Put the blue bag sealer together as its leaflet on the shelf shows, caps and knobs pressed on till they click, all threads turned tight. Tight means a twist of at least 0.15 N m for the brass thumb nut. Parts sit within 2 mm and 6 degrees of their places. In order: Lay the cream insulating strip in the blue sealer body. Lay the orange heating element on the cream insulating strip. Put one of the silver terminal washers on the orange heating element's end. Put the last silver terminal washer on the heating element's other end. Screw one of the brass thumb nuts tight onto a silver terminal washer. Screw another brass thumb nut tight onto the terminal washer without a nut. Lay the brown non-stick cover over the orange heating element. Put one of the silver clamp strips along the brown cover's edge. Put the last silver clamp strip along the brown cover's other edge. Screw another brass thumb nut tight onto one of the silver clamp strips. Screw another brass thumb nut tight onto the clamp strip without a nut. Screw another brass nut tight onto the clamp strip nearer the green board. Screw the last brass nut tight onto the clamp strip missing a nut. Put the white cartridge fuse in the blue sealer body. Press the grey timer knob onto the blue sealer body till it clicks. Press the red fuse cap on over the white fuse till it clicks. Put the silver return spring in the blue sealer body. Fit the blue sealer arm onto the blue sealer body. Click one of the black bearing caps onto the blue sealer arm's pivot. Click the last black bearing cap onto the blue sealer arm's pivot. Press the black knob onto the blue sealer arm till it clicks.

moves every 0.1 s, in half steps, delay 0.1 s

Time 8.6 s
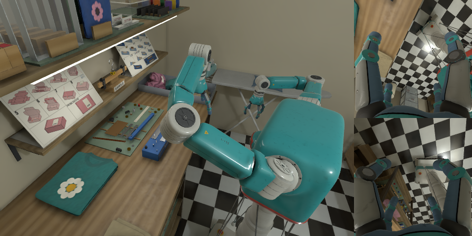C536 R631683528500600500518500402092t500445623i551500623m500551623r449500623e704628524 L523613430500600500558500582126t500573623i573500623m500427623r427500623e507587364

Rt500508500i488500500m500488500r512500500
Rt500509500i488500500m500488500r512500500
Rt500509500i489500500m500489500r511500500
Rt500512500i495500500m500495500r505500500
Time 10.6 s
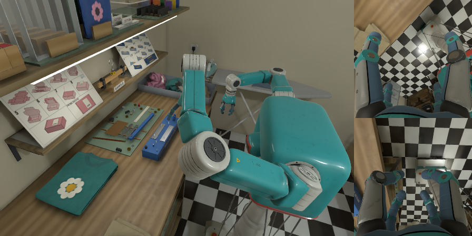C536 R585683528500600500550500413044t500471623i529500623m500529623r471500623e654628548 L516613400500600500528500596126t500573623i573500623m500427623r427500623e522587332

L501498498 B505515563
B506517566
B507519569
R498498499 B508520572
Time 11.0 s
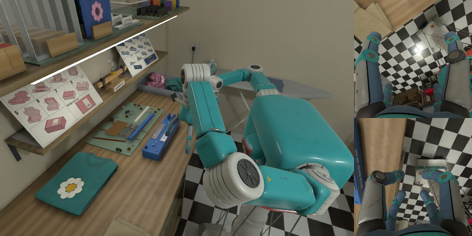C536 R557683520500600500566500425044t500471623i529500623m500529623r471500623e621628555 L516613381500600500507500600126t500573623i573500623m500427623r427500623e536587316

B509522572
B510525570
B511527569
B511529567
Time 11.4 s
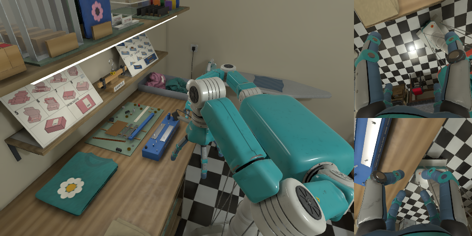C536 R526683503500600500583500445044t500471623i529500623m500529623r471500623e579628553 L522613358500600500481500598126t500573623i573500623m500427623r427500623e558587300

B511530565
B512533564
B512535564
B511536565
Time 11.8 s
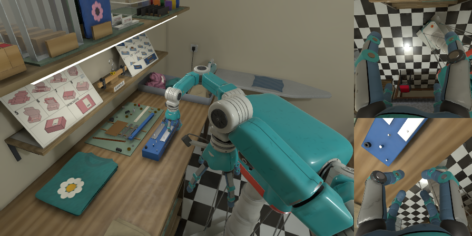C536 R499683478500600500595500468044t500471623i529500623m500529623r471500623e537628539 L532613336500600500457500590126t500573623i573500623m500427623r427500623e581587290

R501498498 B510538565
B509541562
B509543560
L501498498 B509545559
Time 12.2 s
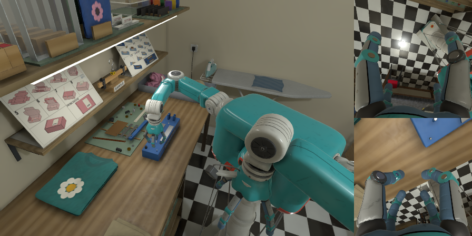C536 R478683447500600500600500493044t500471623i529500623m500529623r471500623e500628516 L546613318500600500436500576126t500573623i573500623m500427623r427500623e605587285

B508547558
B508549555
B507551552
B506553549
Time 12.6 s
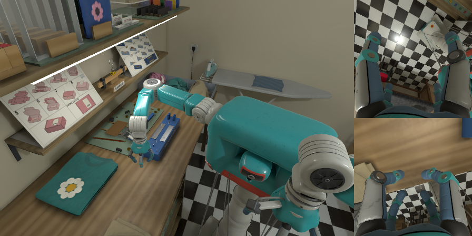C536 R466683414500600500599500516044t500471623i529500623m500529623r471500623e471628486 L563613305500600500420500559126t500573623i573500623m500427623r427500623e628587287

B505555546
B505557542
B504559538
B503561535
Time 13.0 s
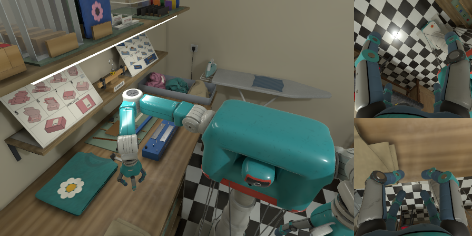C536 R463683387500600500594500533044t500471623i529500623m500529623r471500623e453628456 L577613297500600500410500544126t500573623i573500623m500427623r427500623e646587292

B503562531
R501498503 B502564526
B501565521
B501567516
